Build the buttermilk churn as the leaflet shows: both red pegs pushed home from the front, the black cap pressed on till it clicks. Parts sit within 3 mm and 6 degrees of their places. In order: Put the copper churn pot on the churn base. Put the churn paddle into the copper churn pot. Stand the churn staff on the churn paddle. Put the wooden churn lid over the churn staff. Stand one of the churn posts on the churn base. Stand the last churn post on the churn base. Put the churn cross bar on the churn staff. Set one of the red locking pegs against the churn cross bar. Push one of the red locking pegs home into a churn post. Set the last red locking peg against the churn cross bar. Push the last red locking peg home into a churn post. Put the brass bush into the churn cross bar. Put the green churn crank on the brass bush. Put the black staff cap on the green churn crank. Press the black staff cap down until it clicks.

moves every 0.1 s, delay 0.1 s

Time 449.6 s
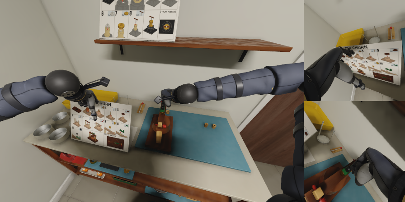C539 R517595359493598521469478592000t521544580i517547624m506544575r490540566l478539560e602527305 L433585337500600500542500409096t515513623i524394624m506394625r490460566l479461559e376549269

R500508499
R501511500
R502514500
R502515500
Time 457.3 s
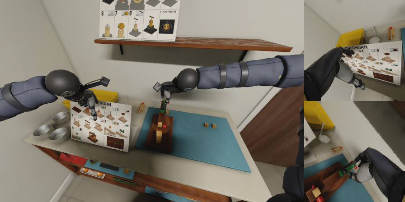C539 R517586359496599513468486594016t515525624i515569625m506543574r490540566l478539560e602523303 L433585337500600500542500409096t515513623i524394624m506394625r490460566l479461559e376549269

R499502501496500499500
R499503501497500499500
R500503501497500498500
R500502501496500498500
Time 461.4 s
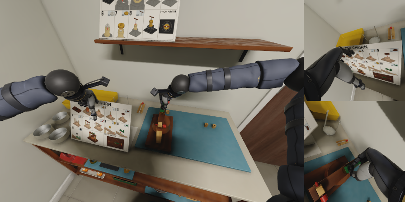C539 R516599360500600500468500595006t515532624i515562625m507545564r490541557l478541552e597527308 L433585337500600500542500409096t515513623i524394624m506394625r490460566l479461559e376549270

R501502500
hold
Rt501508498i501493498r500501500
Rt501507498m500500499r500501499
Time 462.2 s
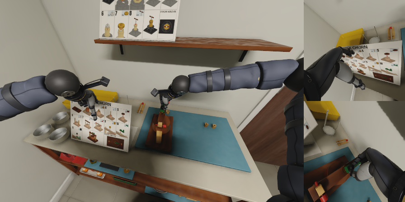C539 R517599360500600500468500595006t515532624i515562625m507545563r490543556l478541552e597527309 L433585337500600500542500409096t515513623i524394624m506394625r490460566l479461559e376549270

Rt500497500i500503500
Rt500496500i500504500
Rt500494500i500505500m500500502r500500501l500500501
Rm500498504r500498503l500499504
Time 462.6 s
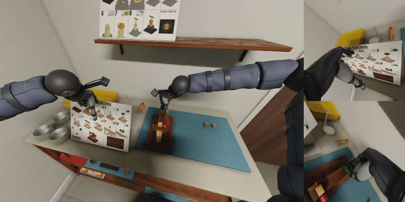C539 R517599360500600500468500595010t515529624i515564625m507545564r490542557l478541552e597527308 L433585337500600500542500409096t515513623i524394624m506394625r490460566l479461559e376549269

Rm500500506r500499506l500499503
Ri500501500m500500506r500499504l501498503
Rm500500502l501499503
Rm499500502r500500502l501499503
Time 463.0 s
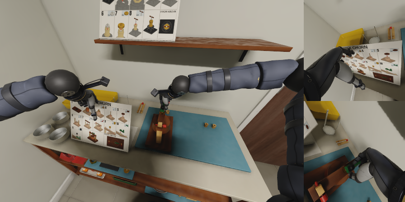C539 R517599360500600500468500595016t515525624i515568625m507544571r490540562l478539556e597527309 L433585337500600500542500409096t515513623i524394624m506394625r490460566l479461559e376549269

Rm499500502r500500502
Rr500500502l500500502
Rm500500502r500500502
R500496499m500500502r500500502
R500489499
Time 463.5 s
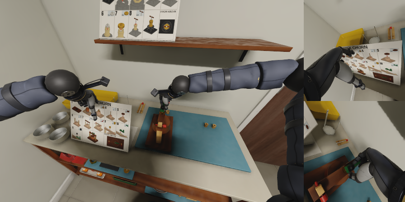C539 R517599360500600500468500595016t515525624i516569625m506544573r490540565l478539559e597527309 L433585337500600500542500409096t515513623i524394624m506394625r490460566l479461559e376549269

R500485499502500501500
R500487499506500502500
R501491497509500503500
R502494496510500503500
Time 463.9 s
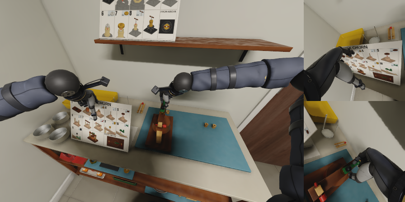C539 R517594359498600506468494595016t515525624i516569625m506544574r490540566l478539559e599526307 L433585337500600500542500409096t515513623i524394624m506394625r490460566l479461559e376549270

R501496496510500503500
R501497497509500503500
R500498498506500502500
R500499499503500501500
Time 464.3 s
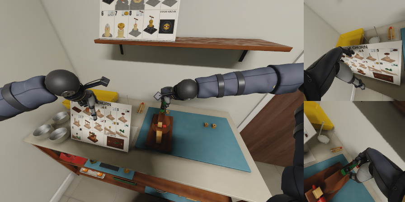C539 R517592358494598520469479593016t515525624i516569625m506544574r490540566l478539559e603528305 L433585337500600500542500409096t515513623i524394624m506394625r490460566l479461559e376549270

R500500500e499497499
hold
hold
Rt502501500i499503501
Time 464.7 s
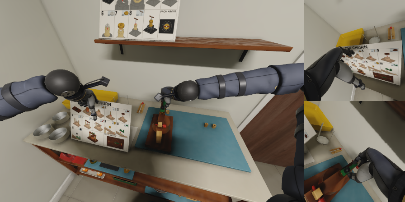C539 R517592358493597521469478592016t515525624i516569625m506544574r490540566l478539559e603527304 L433584337500600500542500409096t515513623i524394624m506394625r490460566l479461559e376549269

Rt523512499i500512501m500499510r500499503l500500501
Rt545531488i501542494m498519540r499505528l500500512
Rt548549472i505561480m497568549r494541553l495515536
Rt526558458i508553476m498600521r492594534l485556540
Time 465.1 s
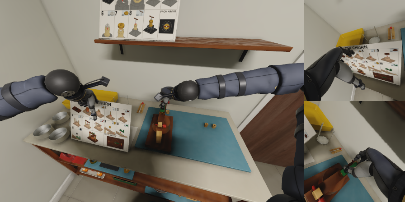C539 R517592358493597521469478592015t550544619i516598624m505550604r490540585l479538567e603527304 L433584337500600500542500409096t515513623i524394624m506394625r490460566l479461559e376549269

Rt495552459i509532478m500589485r491597501l480578515
Rt489530476i507513488r499557483l485565489
Rt493512489i503503497m501514487l493529484
Rt499496503i496483515m500487510r502496503
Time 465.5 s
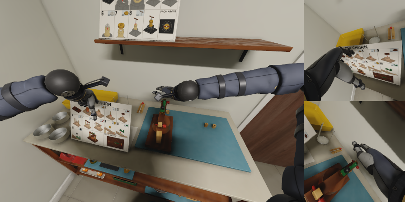C539 R517592358493597521469478592030t560601575i526642599m504652604r482639604l459617591e603527304 L433584337500600500542500409096t515513623i524394624m506394625r490460566l479461559e376549270

Rt495481512i491451528m500437522r502467515l501485510
Rt485467514i493421524m501402495r505420504l510448514
Rt472458504i497425508m502415458r507411464l518425486
Rt471461495i500454498m502457452r505442448l516441461
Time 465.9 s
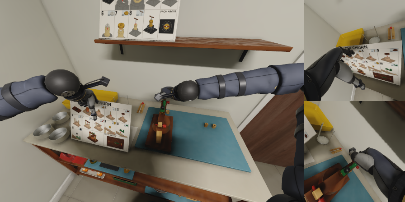C539 R517592358493598521469478593000t549578588i517579629m504567615r486577617l464582604e603527304 L433584337500600500542500409096t515513623i524394624m506394625r490460566l479461559e376549270

Rt479475494r503482464l512475463
Rt490488496m501499492
Rt495496497i500498500r500500495l501499494
R500501500t497498498l500500496
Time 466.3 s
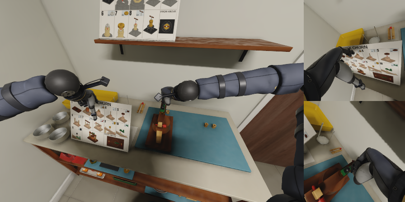C539 R517592358493597521469478592000t524546582i517550625m506544575r490540570l477539564e603527304 L433584337500600500542500409096t515513623i524394624m506394625r490460566l479461559e376549270

R500503500t499499499i500498499
R500505500t499500499
R500506500t499500499i500501500
R499507500i500502501
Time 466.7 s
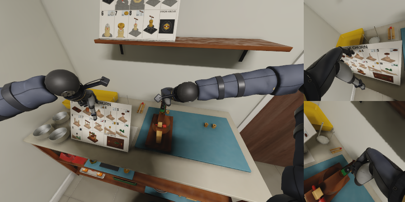C539 R517593358493597521469478593000t522544581i518546624m507544575r490540566l477539560e603528305 L433584337500600500542500409096t515513623i524394624m506394625r490460566l479461559e376549270

R499507500i500502501
R500507500
R501508500
R501510499
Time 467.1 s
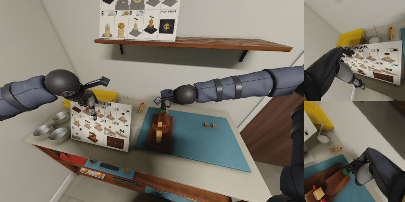C539 R517596359493597521469477592000t521544580i518547624m507544575r490540566l477539560e603530306 L433584337500600500542500409096t515513623i524394624m506394625r490460566l479461559e376549270

R501513499i499501500
R502515499
hold
hold
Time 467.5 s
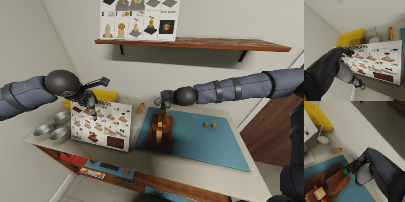C539 R516596359492597523469476592000t521544580i517547624m507544575r490540566l477539560e603531307 L433584337500600500542500409096t515513623i524394624m506394625r490460566l479461559e377549270

hold
R502508501
R502503501
R502498501
R501493500e499492497
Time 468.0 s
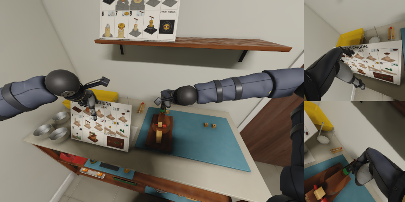C539 R517596359492597522469477592000t521544580i517547624m507544575r490540566l477539560e603531306 L433584337500600500542500409096t515513623i524394624m506394625r490460566l479461559e376549270

R500488500i499503501
R499487499i500502501
R500492499
hold
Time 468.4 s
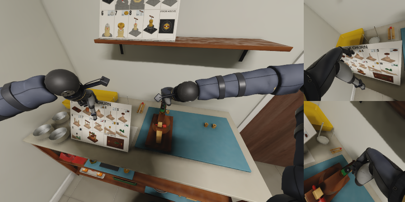C539 R517592358493597521469478593000t521544580i517547624m507544575r490540566l477539560e603528305 L433584337500600500542500409096t515513623i524394624m506394625r490460566l479461559e376549270

hold
hold
R500492500
R500484500
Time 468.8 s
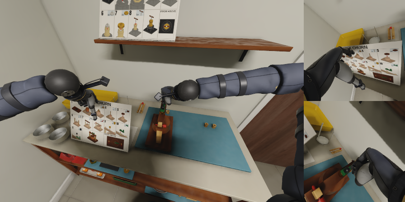C539 R517591358493597521469478592000t521544580i517548625m507544575r490540566l477539560e603527304 L433584337500600500542500409096t515513623i524394624m506394625r490460566l479461559e376549269

R500482500
R500485500
R500491500
hold
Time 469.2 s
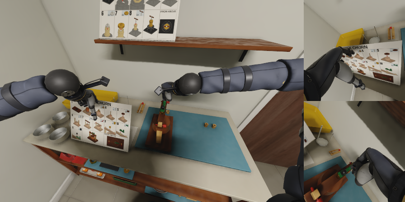C539 R517585358493597521469478592000t521544580i517548625m507544575r490540566l477539560e604525303 L433584337500600500542500409096t515513623i524394624m506394625r490460566l479461559e376549270

hold
hold
Rt500500502i499503501
Rt499498518i498517504
Rt497481538i497537503
